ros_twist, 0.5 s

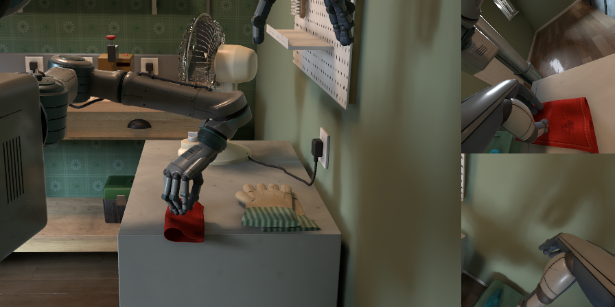R 505 145 425, 0 0 -100, 97 25 0, 93, tips 15 -10 122, 21 103 119, 4 105 123, -13 105 119, -28 101 98. L 241 476 36, 1 0 -100, 71 70 1, 20, tips 16 -31 122, 21 -67 123, 4 -66 123, -12 -62 119, -27 -64 108. Camera 592 -723 501, -20 94 -27, 98 21 2

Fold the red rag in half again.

right_twist: {linear: {x: 0.000, y: 0.000, z: 0.000}, angular: {x: 0.00, y: 0.00, z: 0.00}}
right_gripper: {position: 0.093}
right_thumb: {thumb_x: 0.000, thumb_y: 0.000, thumb_z: 0.000}
right_index: {index_x: 0.000, index_y: 0.000, index_z: 0.000}
right_middle: {middle_x: 0.000, middle_y: 0.000, middle_z: 0.000}
right_ring: {ring_x: 0.000, ring_y: 0.000, ring_z: 0.000}
right_little: {little_x: 0.000, little_y: 0.000, little_z: 0.000}
left_twist: {linear: {x: 0.011, y: -0.029, z: 0.003}, angular: {x: 0.03, y: -0.01, z: 0.68}}
left_gripper: {position: 0.027}
left_thumb: {thumb_x: -0.002, thumb_y: 0.011, thumb_z: 0.001}
left_index: {index_x: 0.000, index_y: -0.005, index_z: 0.000}
left_middle: {middle_x: 0.000, middle_y: -0.005, middle_z: 0.000}
left_ring: {ring_x: 0.000, ring_y: -0.018, ring_z: 0.000}
left_little: {little_x: 0.000, little_y: -0.018, little_z: 0.000}
